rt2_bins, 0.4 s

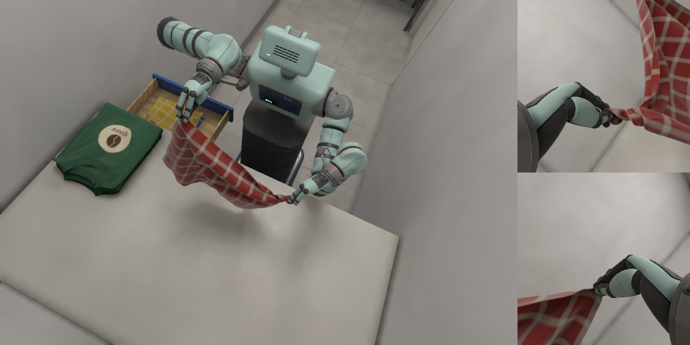R 605 -115 1328, 73 -7 -68, 68 -6 73, 0, tips 12 38 105, 18 41 105, 4 38 104. L 600 207 1146, 52 -28 -81, -72 36 -59, 0, tips 15 -39 103, 18 -44 106, 4 -30 101. Base. Camera 937 171 1898, -44 -11 -89, -42 90 10

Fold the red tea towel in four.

0 128 121 173 128 125 117 254 128 128 128 128 128 128 128 128 128 127 73 111 144 135 107 255 128 128 128 128 128 128 128 128 128 128 128 128
